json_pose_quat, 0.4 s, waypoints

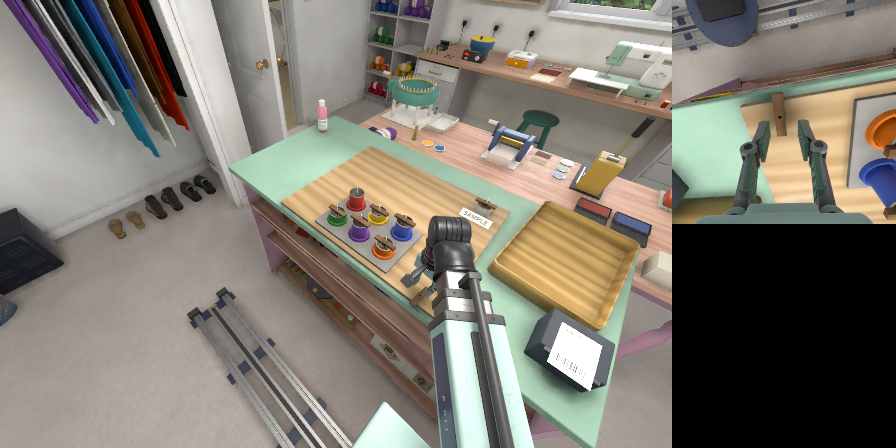R 442 303 71, 0 0 -100, 14 99 0, 36. Base. Camera 13 224 724, 49 47 -74, 69 -73 0
{"arm": {"position": [0.442, 0.303, 0.071], "rotation": [0.000, -0.072, -0.997, -0.001], "gripper": 0.036}, "base": [0.000, 0.000, 0.000]}

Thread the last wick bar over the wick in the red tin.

{"arm": {"position": [0.442, 0.297, 0.035], "rotation": [-0.003, -0.051, -0.999, 0.000]}}
